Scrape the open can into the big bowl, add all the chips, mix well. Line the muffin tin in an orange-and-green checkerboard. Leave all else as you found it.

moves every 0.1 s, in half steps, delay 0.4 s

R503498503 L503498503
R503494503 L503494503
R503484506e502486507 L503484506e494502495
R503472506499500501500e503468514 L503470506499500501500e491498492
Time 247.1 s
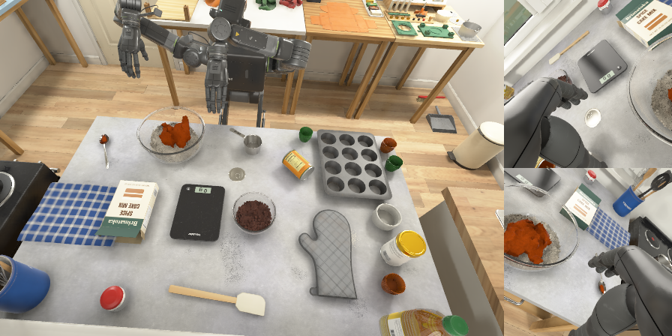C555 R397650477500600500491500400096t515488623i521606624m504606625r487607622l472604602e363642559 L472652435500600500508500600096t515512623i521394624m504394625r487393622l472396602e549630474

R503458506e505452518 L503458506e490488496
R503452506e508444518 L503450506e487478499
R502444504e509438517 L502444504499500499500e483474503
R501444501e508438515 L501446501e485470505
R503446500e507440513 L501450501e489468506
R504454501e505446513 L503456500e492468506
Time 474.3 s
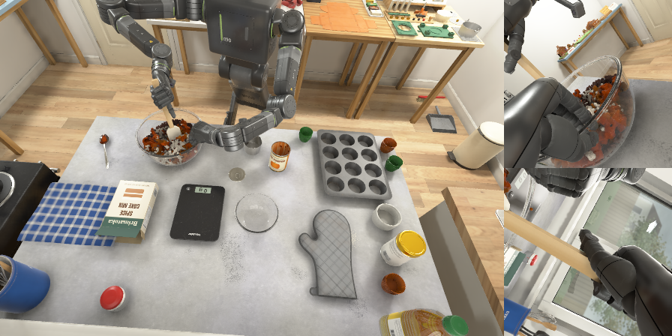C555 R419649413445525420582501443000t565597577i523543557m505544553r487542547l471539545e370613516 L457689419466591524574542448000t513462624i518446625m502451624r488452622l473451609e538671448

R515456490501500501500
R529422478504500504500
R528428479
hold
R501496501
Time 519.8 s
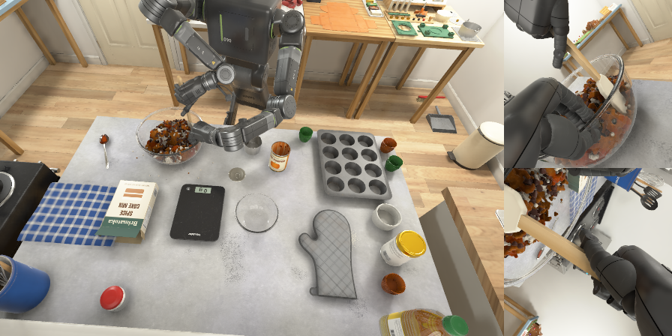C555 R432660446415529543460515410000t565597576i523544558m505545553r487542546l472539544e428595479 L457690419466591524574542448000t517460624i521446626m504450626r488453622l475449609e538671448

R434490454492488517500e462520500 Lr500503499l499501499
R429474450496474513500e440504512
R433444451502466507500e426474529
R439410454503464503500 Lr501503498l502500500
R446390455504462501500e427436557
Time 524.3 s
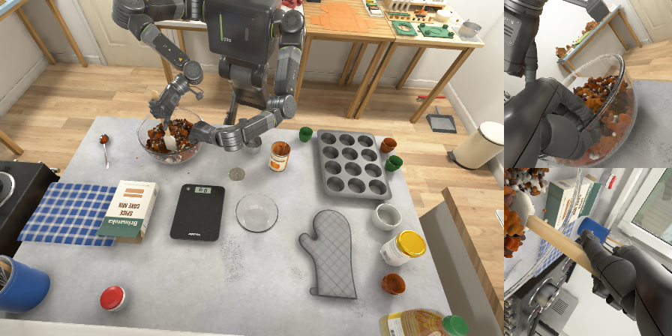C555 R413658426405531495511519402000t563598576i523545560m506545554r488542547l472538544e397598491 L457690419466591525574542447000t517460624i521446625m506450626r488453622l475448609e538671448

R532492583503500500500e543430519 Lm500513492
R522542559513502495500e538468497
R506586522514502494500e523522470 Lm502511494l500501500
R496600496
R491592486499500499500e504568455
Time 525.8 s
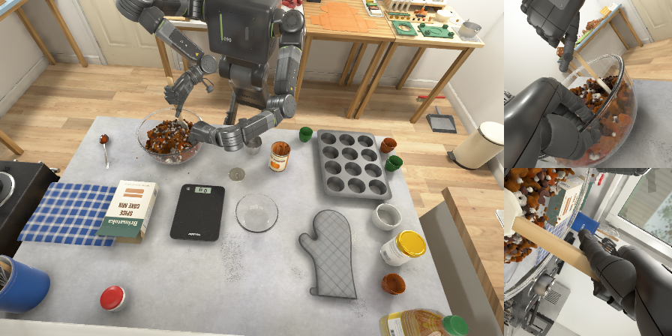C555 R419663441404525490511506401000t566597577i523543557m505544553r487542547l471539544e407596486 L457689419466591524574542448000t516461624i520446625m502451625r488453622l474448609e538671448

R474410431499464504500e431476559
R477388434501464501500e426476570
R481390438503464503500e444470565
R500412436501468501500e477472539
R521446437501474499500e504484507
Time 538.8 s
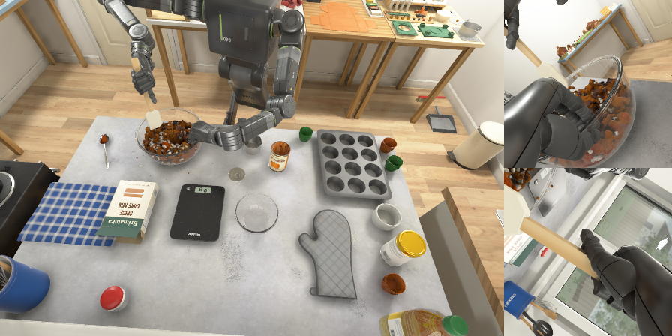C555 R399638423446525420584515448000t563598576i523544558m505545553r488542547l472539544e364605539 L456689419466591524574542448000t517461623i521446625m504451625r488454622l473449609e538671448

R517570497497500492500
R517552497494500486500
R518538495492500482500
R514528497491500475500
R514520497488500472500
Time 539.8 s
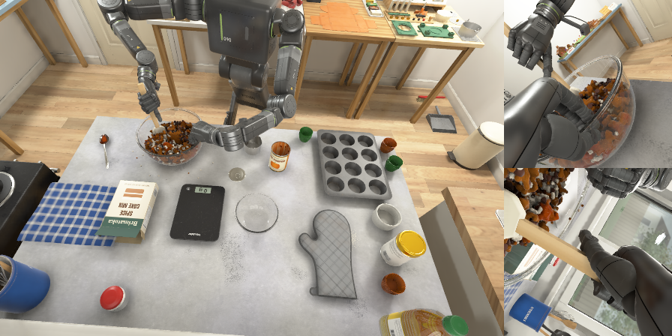C555 R403664421449528419585505448000t565597577i522543557m505544553r487542546l471539544e363626533 L457689419466591524574542448000t517461624i521446625m504451625r488454622l473449609e538671448

R563408480497500503500e525436447 Li499522488m501510493
R555388483500502506500
R550392484500502506500 Lm502509494
R532428492502502504500 Lm503507496
R513468498500500500500 Li500522489m502509495
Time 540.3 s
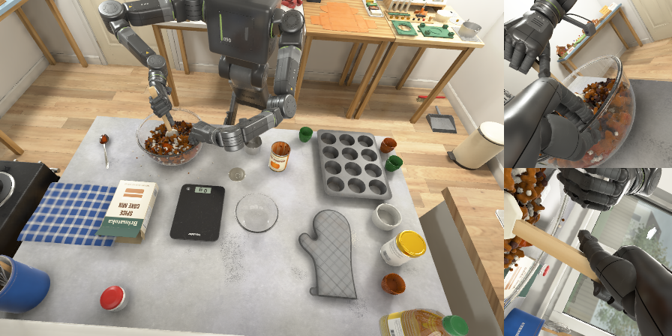C555 R418659415451529418586501449000t565597577i522543557m505544553r487542546l471539544e368621519 L457689419466591524574542448000t517461624i520446625m504451625r488454622l473449609e538671448

Lm499513492r501502499
hold
hold
Lm501510494r500501499
hold
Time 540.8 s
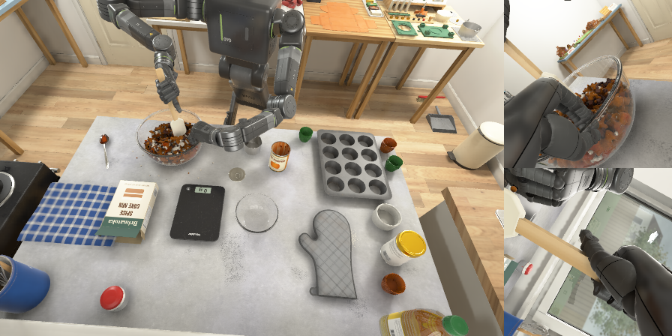C555 R426642412449528418586505448000t564598577i522543557m505544553r487542547l471539544e372610514 L457689419466591524574542448000t517461623i520447625m507451625r488454622l473449609e538671448

hold
hold
hold
hold
hold
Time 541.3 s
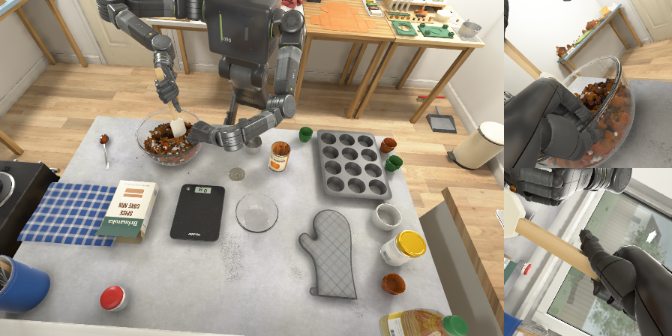C555 R426642412449528418586504448000t564598577i522543557m505544553r487542547l471539544e372610514 L457690419466591524574542448000t516461623i519446625m503451625r488454622l473449609e538671448

hold
hold
hold
hold
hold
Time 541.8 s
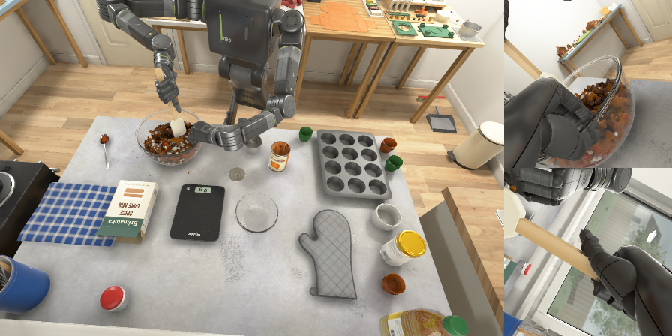C555 R426642412449528418586504448000t564598577i522543557m505544553r487542547l471539544e372610514 L457690419466591524574542448000t516461623i519446625m503451625r488454622l473449609e538671448

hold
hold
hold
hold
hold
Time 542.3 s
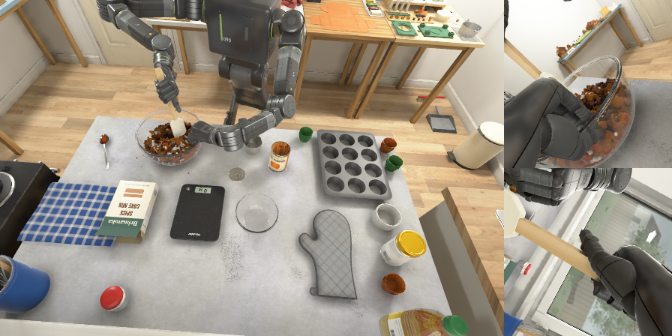C555 R426642412449528418586504448000t564598577i522543557m505544553r487542547l471539544e372610514 L457690419466591524574542448000t516461623i519446625m503451625r488454622l473449609e538671448

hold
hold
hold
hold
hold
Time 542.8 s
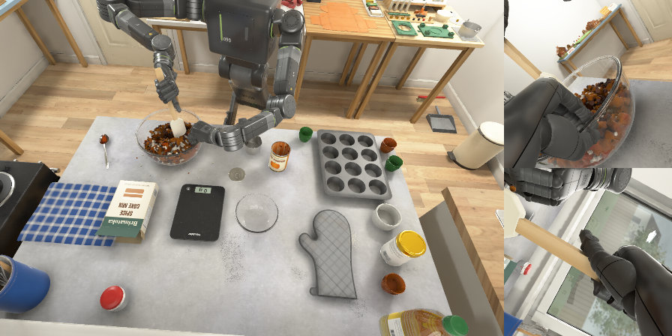C555 R426642412449528418586504448000t564598577i522543557m505544553r487542547l471539544e372610514 L457690419466591524574542448000t516461623i519446625m503451625r488454622l473449609e538671448

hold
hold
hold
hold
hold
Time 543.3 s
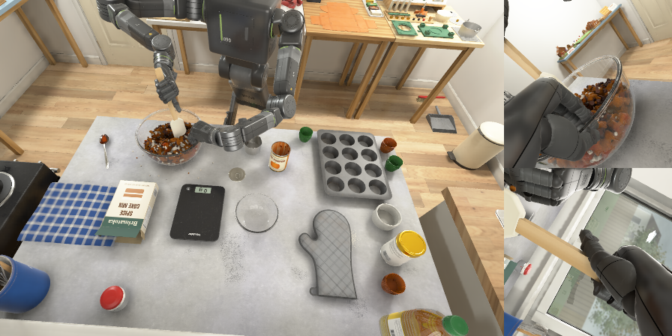C555 R426642412449528418586504448000t564598577i522543557m505544553r487542547l471539544e372610514 L457690419466591524574542448000t516461623i519446625m503451625r488454622l473449609e538671448

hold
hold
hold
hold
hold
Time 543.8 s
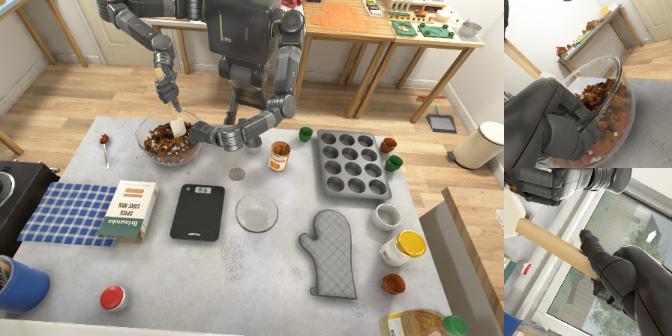C555 R426642412449528418586504448000t564598577i522543557m505544553r487542547l471539544e372610514 L457690419466591524574542448000t516461623i519446625m503451625r488454622l473449609e538671448

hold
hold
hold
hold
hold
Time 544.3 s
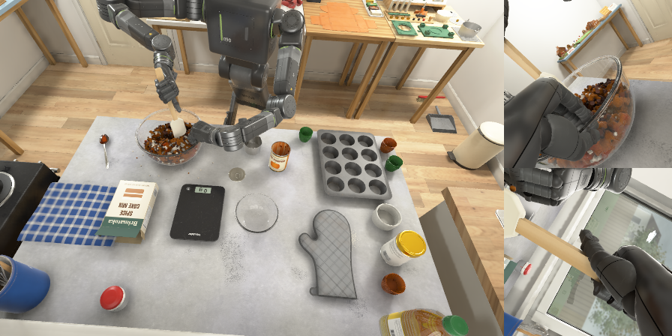C555 R426642412449528418586504448000t564598577i522543557m505544553r487542547l471539544e372610514 L457690419466591524574542448000t516461623i519446625m503451625r488454622l473449609e538671448

Lr500501500
hold
R497488503499498499500
R492482506496496493500
R482518508489496476500
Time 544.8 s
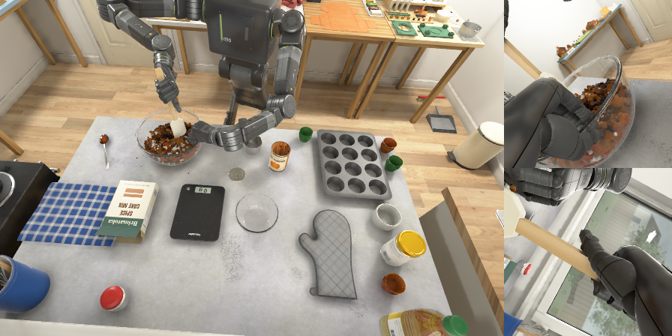C555 R426642412449528418586504448000t564598577i522543557m505544553r487542547l471539544e372610514 L457690419466591524574542448000t516461623i519446625m503451625r488454622l473449609e538671448

R476572511485498461500
R487606507485498458500
R508602500486500468500e502626510
R529578492495500490500e516568480
R538554489505500515500
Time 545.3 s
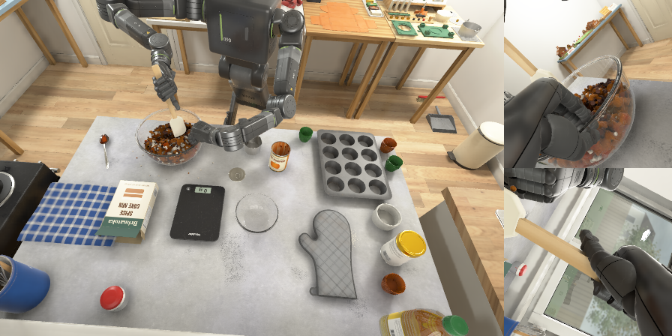C555 R424644413454529416586493450000t564598577i522543557m505544553r487542547l471539544e368621519 L457690419466591524574542448000t516461623i519446625m503451625r488453622l473449609e538671448

R538530489511500532500
R531522491515500539500
R515512495517500543500
R497508503518500548500
R479506511517502546500
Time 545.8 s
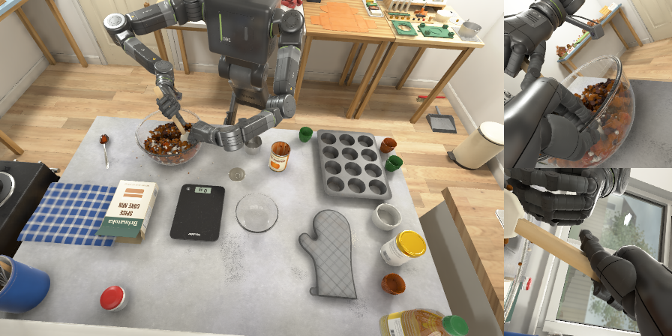C555 R427663411457530415585482451000t564598577i522543557m505544553r487542547l471539544e371634515 L457690419466591524574542448000t516461623i519446625m503451625r488453622l473449609e538671448

R464506515514502543500
R447496521509500531500e488452522
R434482526
R433450527500500508500
R441422527499500499500
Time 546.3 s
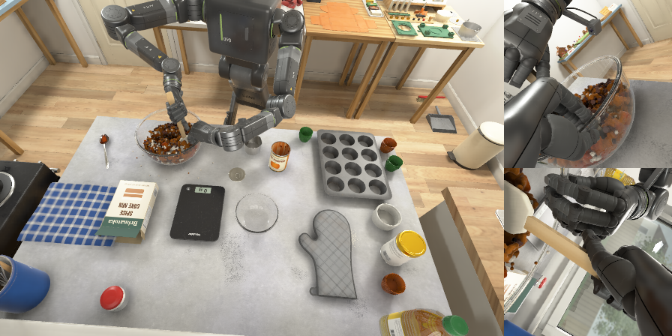C555 R428664411449527419586516451000t562600575i523545558m505545553r488542547l472538544e374621509 L456690419466591524574542448000t516460623i519446625m503450625r487453622l473449609e537671448

R447396524496500496500
R448394523497498494500
R432410529497500494500
R415436538498500493500
R429486532501500501500e488490565
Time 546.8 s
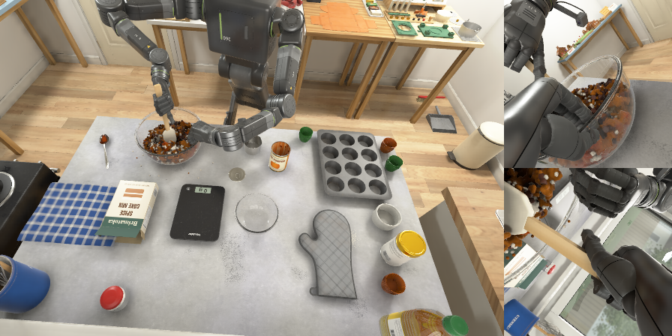C555 R414654416447525419585520451000t563599576i523545558m506545553r488542547l472539544e367612523 L456690419466591524574542448000t516460623i519446625m503450625r487453622l473449609e538670449

R464534518505500510500
R500578500506500514500
R517594494
R520590494500500500500
R517576497497500492500
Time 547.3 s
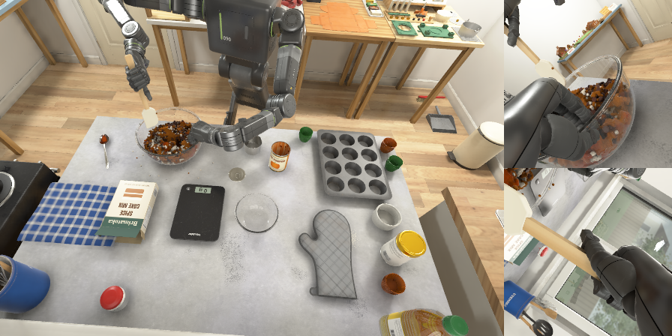C555 R398640424448526418586517451000t563598576i523544558m506545553r488542547l472539544e364607539 L457690419466591524574542448000t516460623i519446625m503450625r487453622l473449609e538671448

R517552497494500486500
R520538497492500482500
R517524497491500478500
R514516500489500473500
R529512492489500473500e503542494
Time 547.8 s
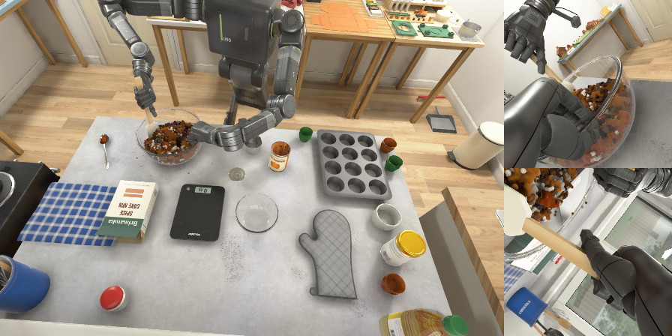C555 R400660422447525419585519451000t564598577i523544558m506545553r488542547l472539544e363621534 L457690419466591524574542448000t516460623i519446625m503450625r487453622l473449609e538671448

R555508483491500478500e512538467
R574498474492500485500e517526447
R577480474e521510440
R571446477497500497500e522474439
R563412480500500503500
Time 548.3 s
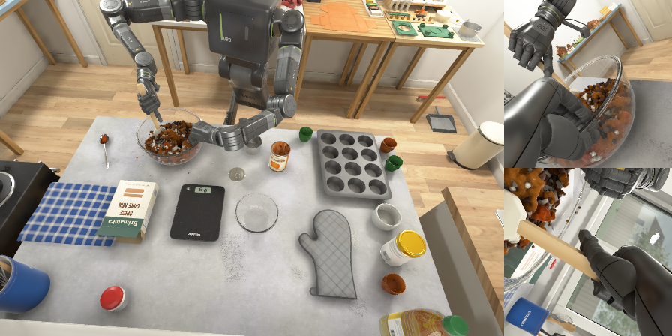C555 R405665420452529417587502450000t565596577i522543557m505544553r487542547l471539544e364629532 L457689419466591524574542448000t516461623i519446625m503451625r488453622l473449609e538671448

R556390481500502506500
R550386482500502506500
R530408471496502504500
R506440459490500502500
R491502469478500488500
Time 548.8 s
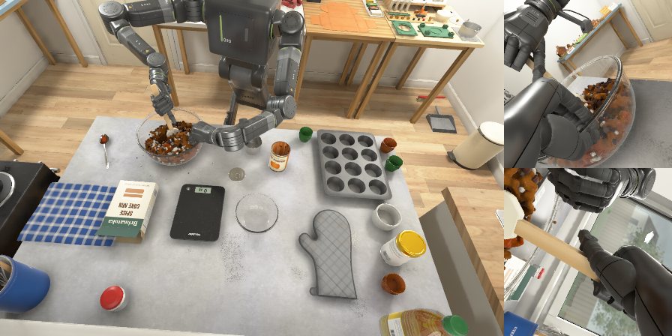C555 R420655414452528417587503451000t565597577i522543557m505544553r487542547l471539544e369620518 L457689419466591524574542448000t516461623i519446625m503451625r488453622l473449609e538672448

R493558490468500478500e490622505
R500588497471502478500e499632501
R515584487481500488500e517606488
R519576482500500500500e522558477
R517564485513500512500e519514474
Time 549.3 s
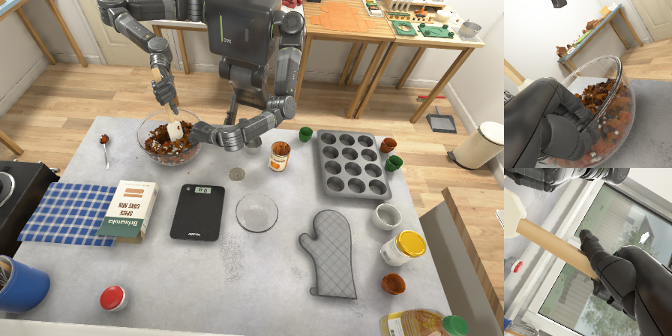C555 R425642406452522415587497450000t564598577i522543557m505544553r487542547l471539544e371624513 L457690419466591524574542448000t516461623i519446625m503451625r488453622l473449609e538671448

R508552494522500518500e513480474
R501542501523500519500e508464480
R495530511529500522500e505444483
R486524520532500525500
R478522532532500527500
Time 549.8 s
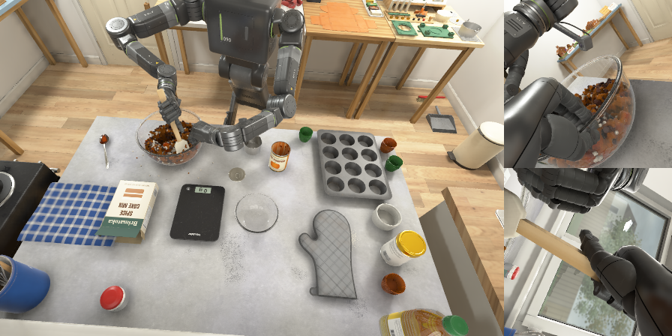C555 R427659402452519414586492450000t564598577i522543557m505544553r487542547l471539544e375634509 L457689419466591524574542448000t516461623i519446625m503451625r488453622l473449609e538671448

R470516540529500525500
R460506551523500519500
R452488559513498512500
R454456561504498507500 Lt496467482i500523488m502511494l503500500
R459422555499498501500e470448570
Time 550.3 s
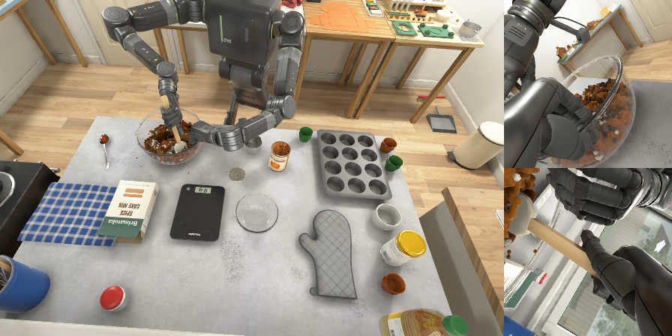C555 R425664406448529419586516451000t562599576i523545559m505545554r488542547l472538544e375621508 L456690419466591525574542448000t516460623i519446625m503450625r487453622l473448609e537672448

R465398549496498499500e475436573 Ll499500500
R467394549494498497500 Lt496467482m500513492l498499500
R457412564496500496500
R443434578496500496500
R446488572501500501500 Lm502510494
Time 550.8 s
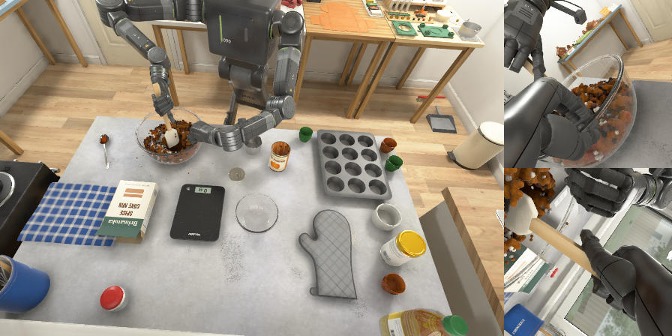C555 R415654418448529420585519451000t564598576i523545559m506545554r488542547l472538544e367612524 L456689419466591524574542448000t516461623i521446625m506450625r487453622l475448609e538671448

R465538549509500508500
R489580517513500510500
R508598494 Lt496466482i498522489m498515491
R514592485500500500500
R514574488494500495500e499552475
